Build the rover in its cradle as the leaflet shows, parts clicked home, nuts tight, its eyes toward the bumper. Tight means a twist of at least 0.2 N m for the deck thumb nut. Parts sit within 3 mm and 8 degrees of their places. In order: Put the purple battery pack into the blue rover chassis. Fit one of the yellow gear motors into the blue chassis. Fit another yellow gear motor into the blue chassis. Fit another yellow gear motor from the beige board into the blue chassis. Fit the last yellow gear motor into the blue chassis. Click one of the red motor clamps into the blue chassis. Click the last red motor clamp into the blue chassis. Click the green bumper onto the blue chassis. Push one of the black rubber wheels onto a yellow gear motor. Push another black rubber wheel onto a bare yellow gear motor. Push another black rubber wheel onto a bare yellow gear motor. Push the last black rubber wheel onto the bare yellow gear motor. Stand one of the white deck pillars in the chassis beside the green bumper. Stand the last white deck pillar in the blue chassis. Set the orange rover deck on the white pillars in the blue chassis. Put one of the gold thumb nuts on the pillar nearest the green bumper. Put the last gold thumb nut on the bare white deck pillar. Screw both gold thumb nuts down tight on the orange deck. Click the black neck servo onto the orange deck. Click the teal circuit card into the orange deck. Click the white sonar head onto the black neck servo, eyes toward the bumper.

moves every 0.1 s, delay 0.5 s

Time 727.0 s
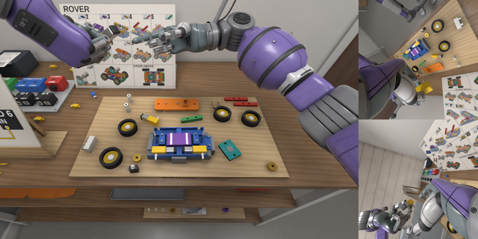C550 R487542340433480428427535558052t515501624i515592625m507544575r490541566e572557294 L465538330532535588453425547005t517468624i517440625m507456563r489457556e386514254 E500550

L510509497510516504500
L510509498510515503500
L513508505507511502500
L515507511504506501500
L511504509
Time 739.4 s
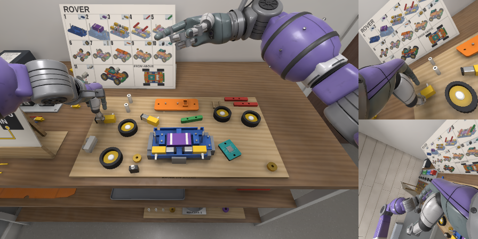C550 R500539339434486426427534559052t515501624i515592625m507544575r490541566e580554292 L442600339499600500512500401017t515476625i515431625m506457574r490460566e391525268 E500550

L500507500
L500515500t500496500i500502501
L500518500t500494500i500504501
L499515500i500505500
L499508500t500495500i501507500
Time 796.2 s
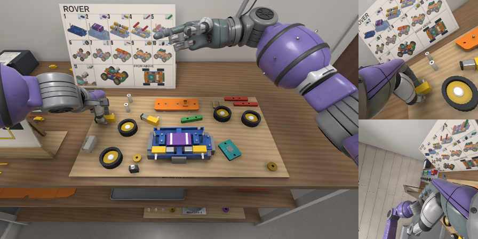C551 R500540340433480428427535558052t515501624i515592625m507544575r490541566e579556292 L441607339500600500512500401008t515471625i516439626m506456574r490460566e392528269 E500550

R473503503 L503481499500507503500t503471488i505528487m500500497r500500497
R469505501 L505480499499512505500m500500497r500500497
R474506497 L508482498498516507500m500500497
R486505497 L509485497498518508500m500500497r500500497
L509486497499518509500
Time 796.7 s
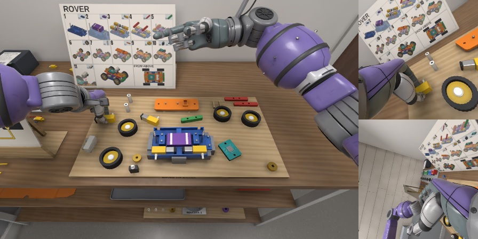C551 R498540340433480428427535558052t515501624i515592625m507544575r490541566e577556293 L442605339499600500511500401005t515468624i516441626m506456572r490459563e392527269 E500550

L509486497499518509500m500500497r500499497
L509485497499519508500e504487502
L509485497499519508500t504472489m500500497e504487502
R500500500 L508485497499518508500r500499499e502487500
L507486497501517509500e502489500
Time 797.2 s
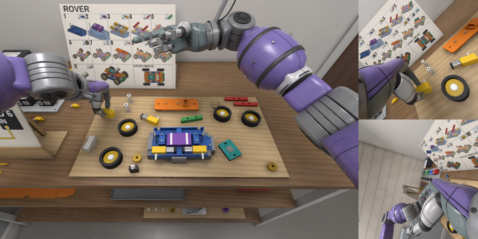C550 R487542340434480428427535558052t515501624i515592625m507544575r490541566e571557294 L445596338487599500484498401005t514468624i517440626m506456567r490459559e392522268 E500550

L507486497502517509500m500499498r500499499
L507486496504518508500e499498497
L507485496505518508500e495502494
L505485496506517508500
L505485497506517509500
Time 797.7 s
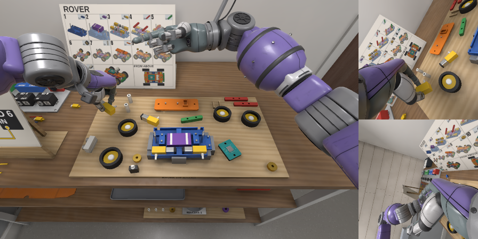C551 R488542340433480428427535558052t515501624i515592625m507544575r490541566e571558294 L448590337474596505455492411005t514468624i517440626m506456564r490458557e393517269 E500550

L506486496506517509500t505472488
L506485496506517508500
L505486496505517508500
L505486496505517508500e496501494
L505486496506517508500e495502493
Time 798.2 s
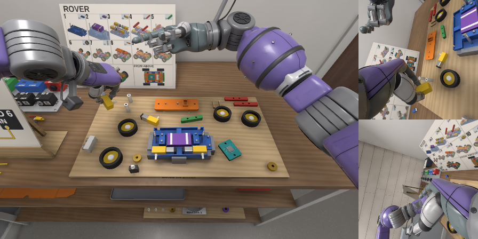C550 R487542340433480428427535558052t515501624i515592625m507544575r490541566e571558294 L452581336462589525429490430005t514468624i517440626m506455562r490457556e392515267 E500550

L504485497506518508500
L504485497506518509500
L505486496506517509500e496502494
L505486496506517508500e495505493
L503487497505516507500t505472489
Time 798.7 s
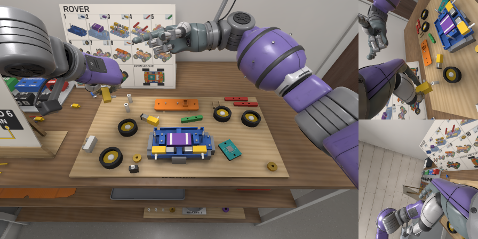C551 R488542340433480428427535558052t515501624i515592625m507544575r490541566e571558294 L454574334461581544414485451005t515468624i517440626m506455562r490457556e391514264 E500550

L502491499503510505500
L501497499501504502500
hold
L500500500
L500499500501501501500
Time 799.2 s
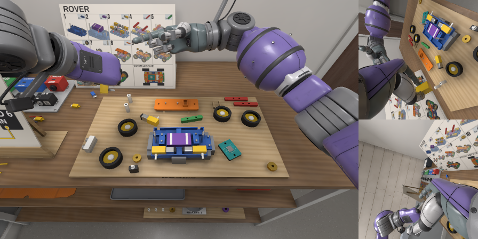C551 R487542340433480428427535558052t515501624i515592625m507544575r490541566e571558294 L457565333468568566405474480005t515468624i517440626m506455562r490457556e388514259 E500550

L502494499503507503500
L503489498505513506500
L504485497506516508500e496502494
L503486497506517509500e496503494
L503487497505517509500
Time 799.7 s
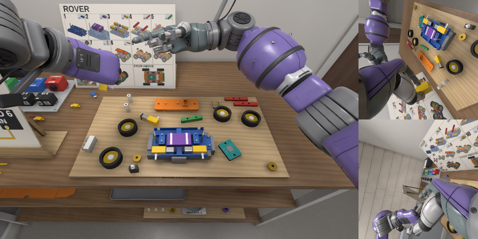C551 R487542340433480428427535558052t515501624i515592625m507544575r490541566e571558294 L457564333469567568405472484005t516468624i517440626m506455562r490457556e388514259 E500550

L503486497506517508500
L504484497506517508500
L503485497506518508500
L503485498506517509500e499502498
L503486499506517509500e499503499
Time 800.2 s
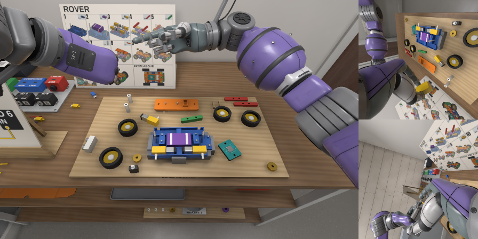C551 R487542340433480428427535558052t515501624i515592625m507544575r490541566e571558294 L459557332481555581409460506005t516468624i517440626m506455562r490457556e386515256 E500550

L504486498505517508500
L503486498506518508500
L503485498506518509500
L503485498506517509500
L503485499506517508500
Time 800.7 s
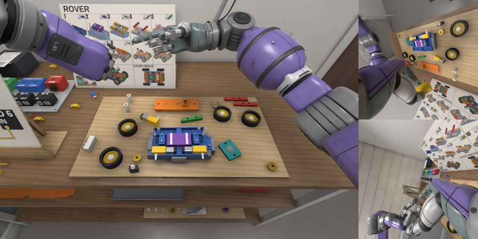C550 R487542340433480428427535558052t515501624i515592625m507544575r490541566e571558294 L462549331498545589420446526005t516468624i517440626m506455562r490457556e385515254 E500550

L503485499506518508500
L504487499506517508500t505472489i504529486
L505488499507517508500
L506492498508517507500
L506497498509517507500e500499500
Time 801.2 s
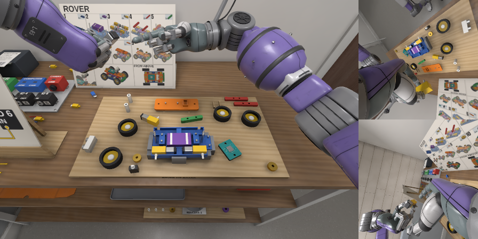C551 R487542340433480428427535558052t515501624i515592625m507544575r490541566e571557294 L464541330521538590440432542005t516468624i517440626m506455562r490457556e385514253 E500550

L507503497510517506500e499502499
L509506497510517504500e499503499
L510509497510516504500
L511509498510515503500
L514509504507511502500
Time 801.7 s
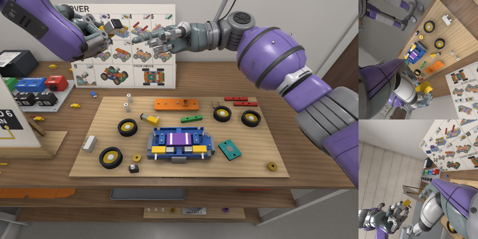C551 R488542340433480428427535558052t515501624i515592625m507544575r490541566e571558294 L468536329546530584467418547005t517468624i516441626m506455562r490457556e386513254 E500550

L515507511504506501500
L510504510
L504501504
hold
hold
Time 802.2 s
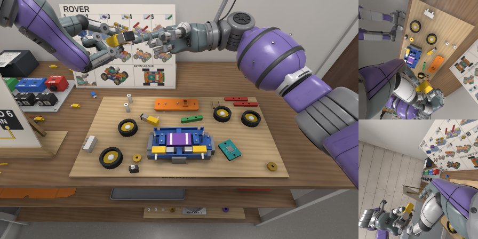C550 R487542340433480428427535558052t515501624i515592625m507544575r490541566e571558294 L474539328565520573485409539005t518468624i516441626m506455562r490457556e386516256 E500550

R504496497506498497500 Lt502472489
R507493494511497495500
R509494493515496493500
R508500494516495493500
R507505495518495492500
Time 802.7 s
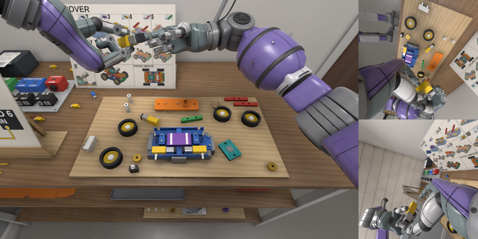C550 R488542340433480428427535558052t515501624i515592625m507544575r490541566e571558294 L477540331567520572486409538005t518468624i516441626m506455562r490457556e388515259 E500550

R505511496518495492500 L500499501
R504514496518495492500e504490502 L500495506496496499500
R503515496517495492500 L499491511492491498500
R504515496517495492500 L499492514489488497500t501472489
R504516496517495492500 L499495515488487496500
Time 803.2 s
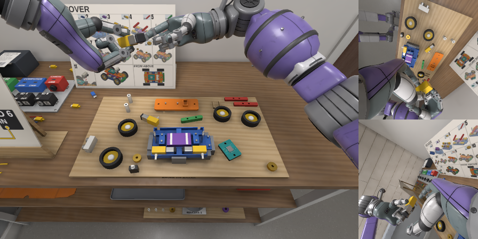C550 R491542337437503422426529561052t515501624i515592625m507544575r490541566e573553295 L477540331567520572486409538005t517468624i516441626m506455562r490457556e387515259 E500550

R503516495517495492500 L499502514487486496500
R503516495517495493500 L500510511487485496500e509493510
R503516495517495493500 L500516509487486496500e508495509
R504516495518495492500 L500520508487486496500
R504515495518495492500 L500521508487486496500
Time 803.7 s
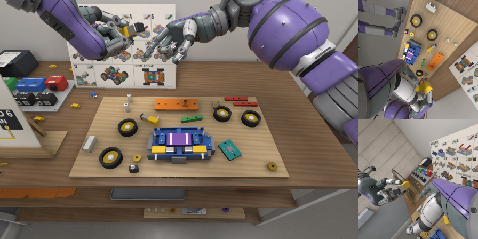C551 R494552334448539424424520562052t515501624i515592625m507544575r490541566e576548296 L476537336556528578476416548005t517468624i516441626m506455562r490457556e391512263 E500550

R503516495517495492500 L500521508487486496500
R503517495516495492500 L500521508487486497500
R503517494517495492500e510495497 L500522508487486497500
R503517494517495492500 L500522508488486496500
R503516494518495493500 L500522508488486496500
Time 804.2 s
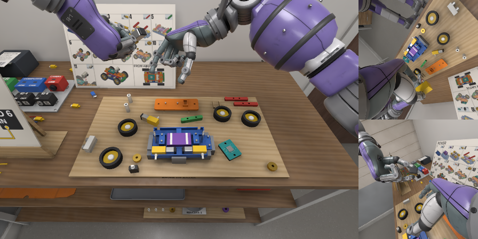C551 R496561332462568437420511560052t515501624i515592625m507544575r490541566e580547294 L475546341538544581456431558005t516468624i516441626m506455562r490457556e395510268 E500550

R503517493517495493500 L500522508487486496500e510501511
R504518493517495492500 L500521508487486496500
R505517493517495492500 L500520508487486496500
R505517492517495492500 L500522509487486496500
R505517492517495492500 L500522509487486496500
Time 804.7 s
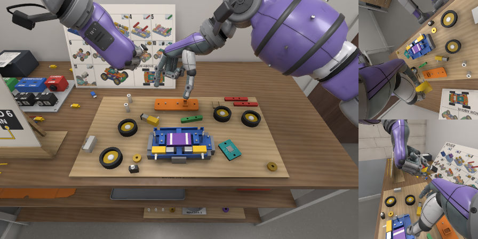C550 R498571330478588459416505554052t515501624i515592625m507544575r490541566e585546292 L475558346522560577437448558005t516468624i516441626m506455562r490457556e399512274 E500550

R504517493516495493500 L500521509488486496500
R503518494513496495500 L499521509488486496500
R503518496508498496500 L499521509487486496500e511505510
R502512498504499498500 L499521509487486497500e513506512
L500521510488486497500e511510511
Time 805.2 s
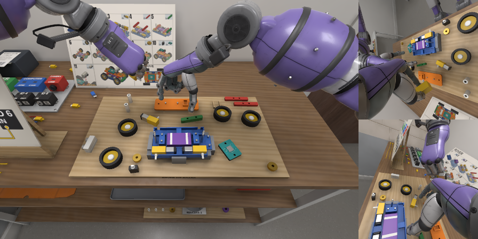C551 R501580328494599487412501548052t515501624i515592625m507544575r490541566e590547289 L474570349508576564420467550005t516468624i516441626m506455562r490457556e404514280 E500550

L500522510488486496500e512512511
L499522510488486496500t501473489
L498522510487486496500
R500500500 L498521511488487496500
L498521512487486496500
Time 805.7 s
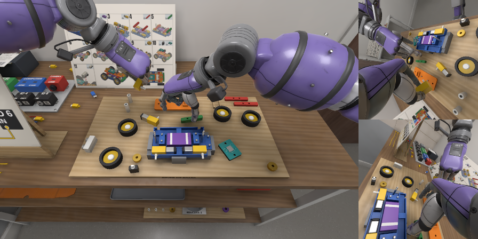C550 R503587326500600501410500544052t515501624i515592625m507544575r490541566e592549287 L473582354500589545408482534005t516468624i516441626m506455562r490457556e410519286 E500550

L499521513487486496500
L499520513488486497500
L498521512489487497500
L498520509492490497500
L499521506494493498500
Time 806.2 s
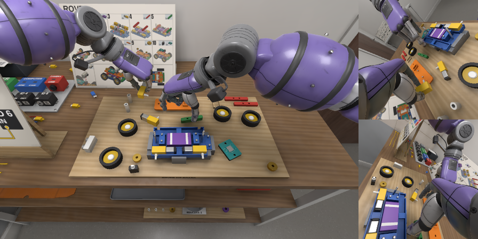C550 R503587326500600501410500544052t515501624i515592625m507544575r490541566e593549287 L473594359498597523401495512005t515468624i516441626m506455562r490457556e417527291 E500550

L499513503
L500505501
hold
hold
L502489499500496500500
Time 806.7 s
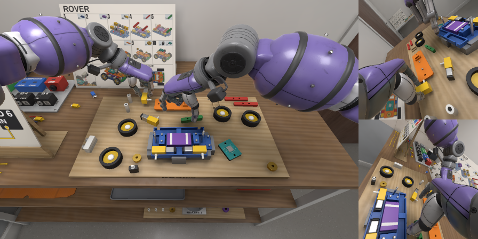C551 R503587326500600501410500544052t515501624i515592625m507544575r490541566e593549287 L472604363501600504400501492005t514468624i516441626m506455562r490457556e427537295 E500550

L504478497500492500500t504473489i505529485
L507474493500487500500
L508479489500483499500e478472491
L506484487500480499500
L501486487500480499500
L495490486500480499500
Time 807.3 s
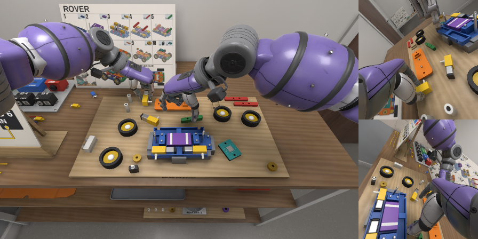C551 R503587326500600500410500544052t515501624i515592625m507544575r490541566e592549287 L472603363501600504401501488005t514468624i516441626m506455562r490457556e424535294 E500550

L489493486500480499500
L484495485499480499500e483478484
L482497485499480499500t505472489i505528486e483482483
L481498485500480500500e485482483
L481499485500480500500e487484484
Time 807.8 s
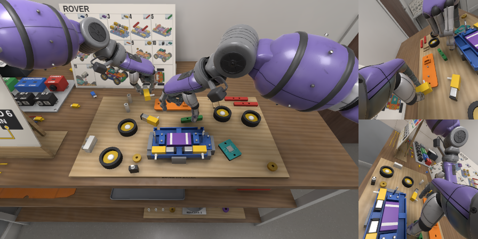C551 R503587326500600500410500544052t515501624i515592625m507544575r490541566e593549287 L475594358500600504408502461006t514469624i516441625m506455562r490457556e415523290 E500550

L481499486499480499500e485493484
L480502487499480499500e481506484
L480505490500480500500e478518484
L480507492500479500500e479525485
L480510494500479500500e482527487
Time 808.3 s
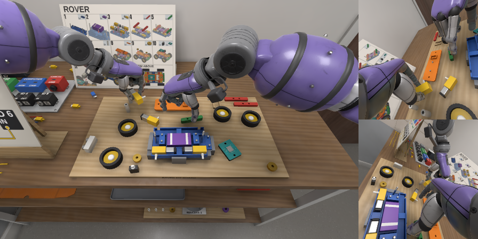C550 R503587326500600500410500544052t515501624i515592625m507544575r490541566e593550287 L467592350500600504428503431006t515469624i516441625m506455562r490457556e407512281 E500550

L479512494500480500500e487519489
L479512495501480500500
L480514494500480500500
L480512494500480499500
L481513495500481500500
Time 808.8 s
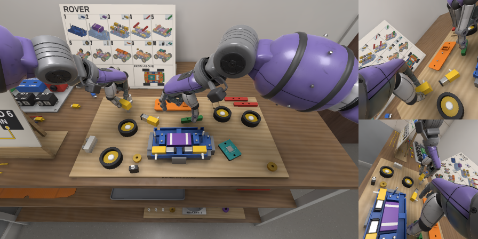C550 R503587326500600500410500544052t515501624i515592625m507544575r490541566e593549287 L456594343499600503461503408006t515469624i516441625m506455562r490457556e395518271 E500550

L485515496500486500500
L490517497500490500500
L494512498
hold
hold
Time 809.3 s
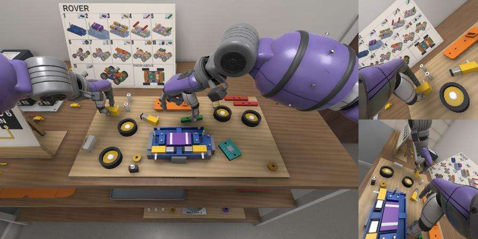C551 R503586326500600501410500544052t515501624i515592625m507544575r490541566e593549287 L445600340499600503496503400006t515469624i516441625m506455562r490457556e392524268 E500550

L501500500
hold
L500501501499500500500
L500503501498501500500
L501504501497502501500
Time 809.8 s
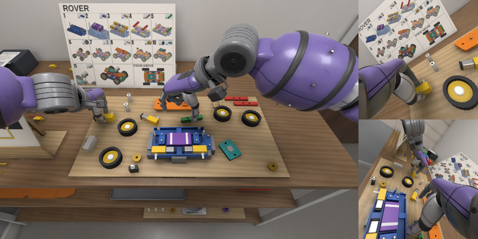C550 R503587326500600501410500544052t515501624i515592625m507544575r490541566e593549287 L441605339499600503508503400006t515469624i516441625m506455562r490457556e391527268 E500550

L501503500497502501500
hold
L500501500
hold
L500500500
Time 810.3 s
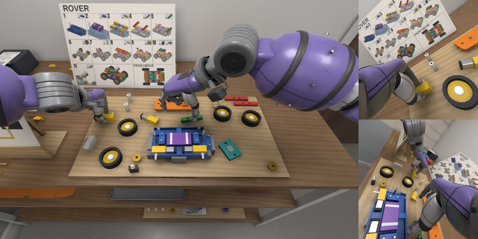C550 R503587326500600501410500544052t515501624i515592625m507544575r490541566e593549287 L441606339498600501507501400006t515469624i516441625m506455562r490457556e392527269 E500550

R500499500499500500500 Lt504478493i504521491
R500494503494501502500 Lt501492498i501508498
R500488505489503505500 Lt500501500i499500500
R500485507486505506500 Lt500501500i496499500
R500483507484505507500e495494504 Lt500502500i499498500
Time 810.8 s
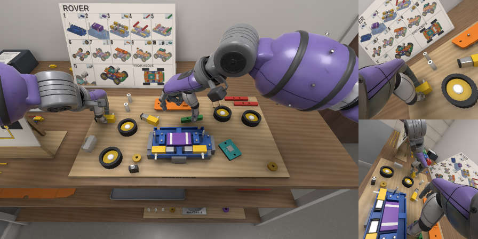C550 R503587326500600501410500544052t515501624i515592625m507544575r490541566e593549287 L442607339498600499506499400006t515469624i516441625m506455562r490457556e392527269 E500550

R499482507483504508500e494494504 Lt500502499i499498499
R500482508483505508500 L500499500t500505499i499494499m500500502r500501502
R500483507483505507500 L500498500i499493500m500503504r500501505
R501482506484505507500 L500497500t500502500m500500505r500503506
R501482506484505508500 L500494500500501500500m500502505r500502506
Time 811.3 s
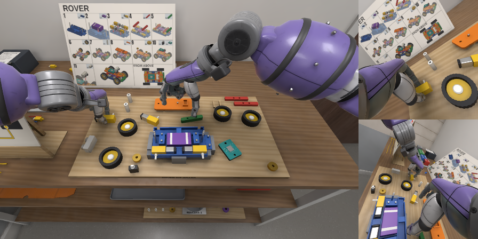C551 R502581328491598481413501549052t515501624i515592625m507544575r490541566e591548289 L442607339498600499506499400010t515471625i516439626m506455562r490457556e392527269 E500550

R501482506483505508500 L500491500500502499500m500500507r500501505
R500483505483505507500 L500489499500502499500m500500505r500500504
R500483506483505507500 L500489499500502499500t501501501i500499500m500499504
R500483505483505508500 L500489499501502499500m500500502
R501483505483505508500 L500492499500502499500m500500502
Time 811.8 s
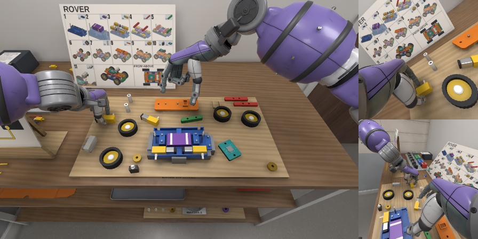C551 R502571331475586455417505555052t515501624i515592625m507544575r490541566e587547291 L442606340498600499505499400017t515475624i515432626m507456567r490460562e392526269 E500550

R501484505483505507500 L500496499
R500484505483505507500 L500498500
R500484505483505508500
R500483504483505508500
R500484504483504507500e497500501
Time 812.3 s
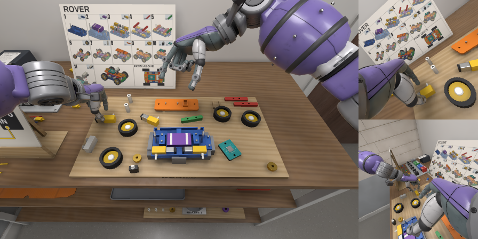C551 R502561333460564434421512560052t515501624i515592625m507544575r490541566e583548293 L442601339500600500502500400018t515476625i515430626m507457573r490460566e391525266 E500550

R500484504484504508500e498500501 Le501497501
R500484504484505508500
R500484504483505507500
R500484504483505507500
R500485504483505508500
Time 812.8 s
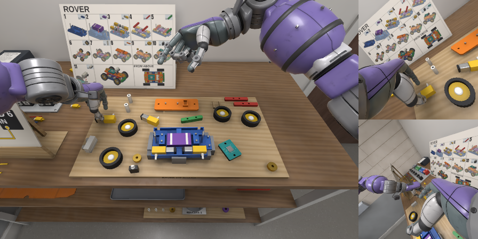C550 R501551334447535423424521561052t515501624i515592625m507544575r490541566e580548294 L442600339500600500501500400018t515476625i515430626m507457574r490460566e390524266 E500550

R500488504483505508500
R499492505483505508500
R498499507486504506500
R498504508489503505500
R499504505494502503500
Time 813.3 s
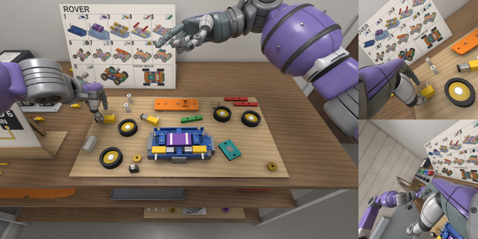C551 R501542337438504422426529561052t515501624i515592625m507544575r490541566e580551293 L442600339500600500501500400018t515476625i515430626m507457574r490460566e391524266 E500550

R499502501
hold
hold
L500508500
L500515500500499500500t500495500i500504500
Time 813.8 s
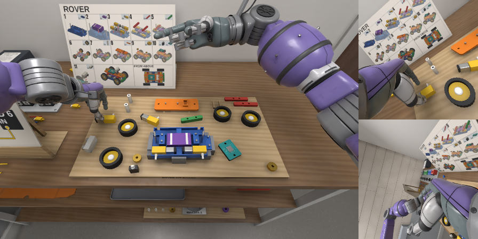C551 R500540340434481428427535558052t515501624i515592625m507544575r490541566e579555292 L442600339500600500501500400018t515476625i515430626m507457574r490460566e391524266 E500550

L500517500t500493500i500507500
L500514501t500493500
L500509500t499494499i500507499
Lt500494499i501507499
Lt500498499i500502499
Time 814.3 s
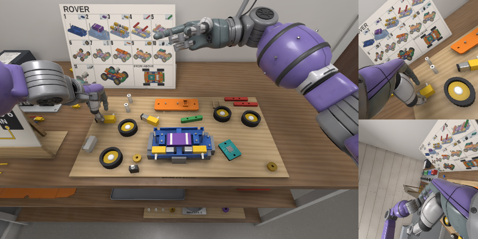C550 R500540340433480428427535558052t515501624i515592625m507544575r490541566e579556292 L442602339500600499501499400018t515476625i515430626m507457574r490460566e391524267 E500550

Lt501489497i502511497m500500499r500500499
Lt502479492i503521492m500500497r500500497
Lt503471488i505528488
R498500501 L500498500m500500497r500500497
R486502503 L501489500500503501500t503473489m500500497r500500497
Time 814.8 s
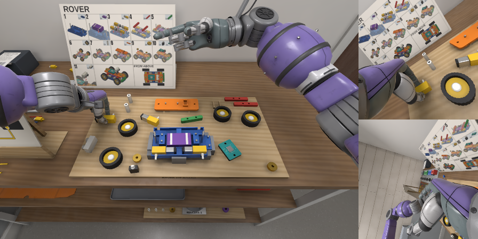C551 R500540340433480428427535558052t515501624i515592625m507544575r490541566e579556292 L442607339500600500502500400006t515469625i515438626m507457574r490460566e392527268 E500550

R473504504 L503481499500506503500m500500497
R469506500e483500506 L505480498500511505500m500500497r500500497e498494496
R475506497 L507483498500515507500
R486504497 L509485497500518508500m500500497r500499497
L510485497500519509500
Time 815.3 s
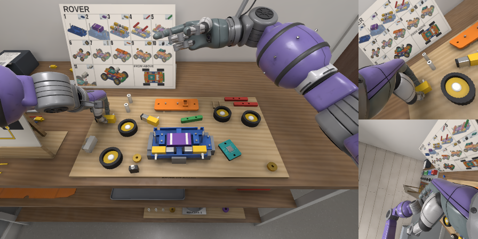C551 R498540340433480428427535558052t515501624i515592625m507544575r490541566e577556293 L442606339499600500501500400004t515467624i516439625m507456570r490460562e391526268 E500550

L509486497500518508500m500500497r500499498
R500500500 L509486497500517508500
L508486497500517508500t504473489m500499498r500499499
L508485497501518509500
L507486497502517509500
